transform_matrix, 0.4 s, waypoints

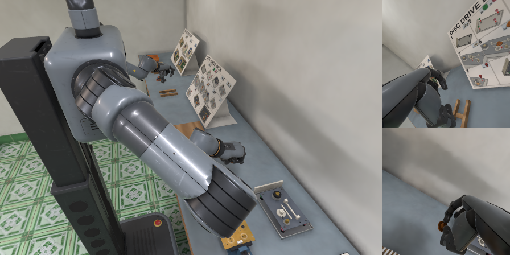R 466 -113 107, 26 12 -96, 96 -8 26, 0, tips 17 35 107, 25 56 109, 6 45 63, -14 42 56. L 359 619 150, 20 28 -94, -74 -59 -33, 20, tips 17 -21 108, 26 -71 109, 6 -44 74, -13 -40 66. Base. Camera 132 -642 714, 23 77 -60, 96 -29 0
right matrix: 0.051 0.963 0.264 0.466 0.989 -0.085 0.117 -0.113 0.135 0.255 -0.957 0.107; gripper: 0.000; thumb: 0.017 0.035 0.107; index: 0.025 0.056 0.109; middle: 0.006 0.045 0.063; ring: -0.014 0.042 0.056
left matrix: 0.648 -0.735 0.197 0.359 -0.756 -0.591 0.280 0.619 -0.089 -0.331 -0.939 0.150; gripper: 0.020; thumb: 0.017 -0.021 0.108; index: 0.026 -0.071 0.109; middle: 0.006 -0.044 0.074; ring: -0.013 -0.040 0.066
base: 0.000 0.000 0.000

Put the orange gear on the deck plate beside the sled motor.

right matrix: 0.172 0.965 0.196 0.513 0.978 -0.190 0.080 -0.254 0.115 0.178 -0.977 0.107; thumb: 0.018 0.041 0.105; index: 0.025 0.050 0.105; middle: 0.006 0.044 0.064; ring: -0.013 0.042 0.057
left matrix: 0.649 -0.735 0.197 0.359 -0.756 -0.592 0.280 0.620 -0.089 -0.331 -0.940 0.150; thumb: 0.017 -0.022 0.108; middle: 0.006 -0.044 0.075; ring: -0.013 -0.041 0.066
